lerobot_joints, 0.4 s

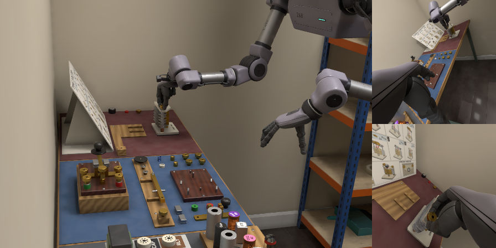R joints 18 -4 73 -43 -92 92, 499 -355 133, 1 -5 -100, -2 -100 5, 18, tips 15 31 124, 22 64 126, 5 62 125, -12 43 56, -28 40 51. L joints -17 37 127 55 -68 -30, 369 288 188, 3 -4 -100, -64 77 -5, 96, tips 15 12 123, 26 -105 124, 5 -106 125, -16 -106 122, -40 -102 103. Torso joints 564. Base. Camera 1228 1324 721, -42 -84 -34, -90 43 5
{"right_j1.pos": 18.0, "right_j2.pos": -3.8, "right_j3.pos": 72.9, "right_j4.pos": -43.5, "right_j5.pos": -91.9, "right_j6.pos": 91.7, "right_grip.pos": 18, "right_thumb_x.pos": 15.1, "right_thumb_y.pos": 30.6, "right_thumb_z.pos": 124.0, "right_index_x.pos": 22.0, "right_index_y.pos": 64.0, "right_index_z.pos": 125.8, "right_middle_x.pos": 5.0, "right_middle_y.pos": 62.4, "right_middle_z.pos": 124.6, "right_ring_x.pos": -11.8, "right_ring_y.pos": 42.7, "right_ring_z.pos": 55.8, "right_little_x.pos": -27.7, "right_little_y.pos": 40.1, "right_little_z.pos": 50.7, "left_j1.pos": -16.8, "left_j2.pos": 36.7, "left_j3.pos": 126.7, "left_j4.pos": 55.4, "left_j5.pos": -67.9, "left_j6.pos": -30.3, "left_grip.pos": 100, "left_thumb_x.pos": 15.0, "left_thumb_y.pos": 12.0, "left_thumb_z.pos": 123.1, "left_index_x.pos": 25.9, "left_index_y.pos": -105.4, "left_index_z.pos": 124.4, "left_middle_x.pos": 5.0, "left_middle_y.pos": -106.2, "left_middle_z.pos": 125.3, "left_ring_x.pos": -16.1, "left_ring_y.pos": -106.3, "left_ring_z.pos": 121.7, "left_little_x.pos": -39.7, "left_little_y.pos": -102.0, "left_little_z.pos": 103.2, "t1.pos": 564.4, "forward.pos": 0.0, "left.pos": 0.0, "turn_left.pos": 0.0}

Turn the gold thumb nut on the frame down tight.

{"right_j1.pos": 33.4, "right_j2.pos": -2.0, "right_j3.pos": 50.4, "right_j4.pos": -32.1, "right_j5.pos": -110.2, "right_j6.pos": 128.3, "right_grip.pos": 3, "right_thumb_x.pos": 17.9, "right_thumb_y.pos": 42.4, "right_thumb_z.pos": 120.9, "right_index_x.pos": 21.0, "right_index_y.pos": 54.7, "right_index_z.pos": 123.1, "right_middle_x.pos": 5.0, "right_middle_y.pos": 57.8, "right_middle_z.pos": 123.0, "right_ring_x.pos": -11.7, "right_ring_y.pos": 42.8, "right_ring_z.pos": 55.7, "right_little_x.pos": -27.3, "right_little_y.pos": 39.4, "right_little_z.pos": 51.2, "left_j1.pos": -16.9, "left_j2.pos": 36.9, "left_j3.pos": 126.7, "left_j4.pos": 55.6, "left_j5.pos": -67.8, "left_j6.pos": -30.2, "left_grip.pos": 100, "left_thumb_x.pos": 15.0, "left_thumb_y.pos": 12.0, "left_thumb_z.pos": 123.1, "left_index_x.pos": 25.9, "left_index_y.pos": -105.4, "left_index_z.pos": 124.4, "left_middle_x.pos": 5.0, "left_middle_y.pos": -106.2, "left_middle_z.pos": 125.3, "left_ring_x.pos": -16.1, "left_ring_y.pos": -106.3, "left_ring_z.pos": 121.7, "left_little_x.pos": -39.7, "left_little_y.pos": -102.0, "left_little_z.pos": 103.2, "t1.pos": 564.3, "forward.pos": 0.1, "left.pos": 0.0, "turn_left.pos": 0.0}
